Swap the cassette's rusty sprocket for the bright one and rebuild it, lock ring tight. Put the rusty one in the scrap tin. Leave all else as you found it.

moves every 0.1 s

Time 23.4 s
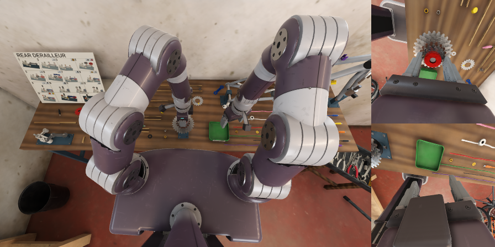C566 R550674328499600500595501533079e549550307 L493685336500600500514500599053e481561315

L499499499500557500500
L499499500500557500500
L500500500500557500500
L500500499500557499500
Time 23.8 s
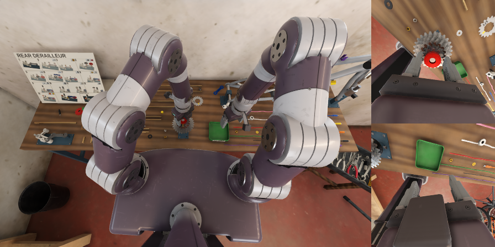C566 R550674328499600500595501533079e548550307 L493685336499600500583501555053e482561316

L499499499500558499500
L499499499501545500500
L499499499501522500500
hold
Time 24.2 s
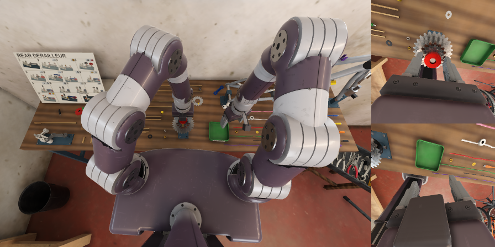C566 R550674328499600500595501533079e549550307 L493685336500600500600500496053e482561316

hold
hold
L500499499500500500474
L500499499500496500500
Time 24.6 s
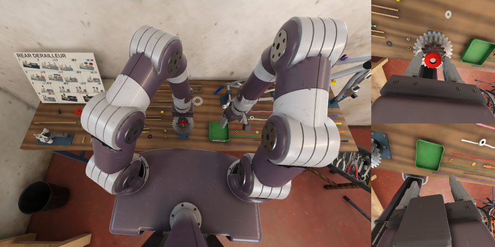C566 R550674328499600500595501533079e549550307 L493685336500600500600500496040e481561316

L500499499500476499500
L500499499500454500500
L500499499500442500500
L500499499500440500500
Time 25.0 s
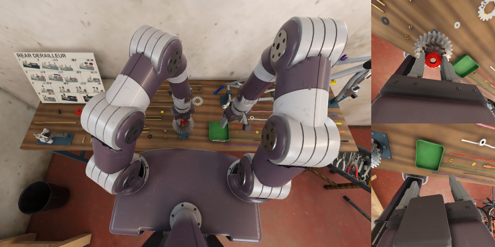C566 R550674328499600500595501533079e549550307 L493685336500600500587500550039e481561316

L500499500500440500500
L501499500500440500500
L501499500500441500500
L501499500500441500500
